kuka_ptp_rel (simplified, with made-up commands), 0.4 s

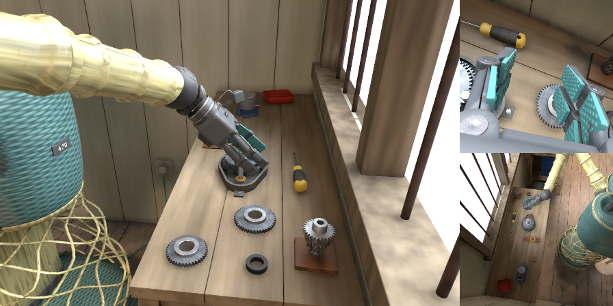R joints 125 28 63 126 60 58 93, 693 52 123, 68 22 -70, 30 -95 0, 59. Torso joints 462. Camera 856 -630 521, -27 83 -49, 95 31 0

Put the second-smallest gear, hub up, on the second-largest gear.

PTP_REL {A1 -2.92, A2 4.84, A3 -4.28, A4 0.14, A5 -5.65, A6 -2.45, A7 -1.19}
